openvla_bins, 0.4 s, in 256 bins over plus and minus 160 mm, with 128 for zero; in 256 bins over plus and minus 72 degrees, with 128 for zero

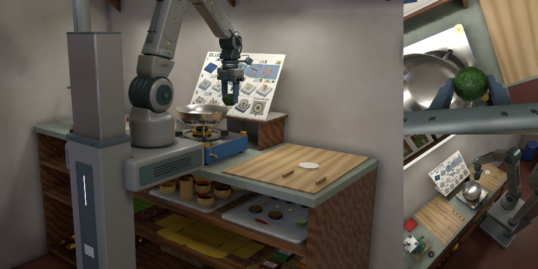R 111 -138 1744, 1 97 23, 57 19 -80, 55. Base. Camera 508, 0 -97 -23

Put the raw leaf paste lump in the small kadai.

58 122 165 128 128 128 114 128 128 128
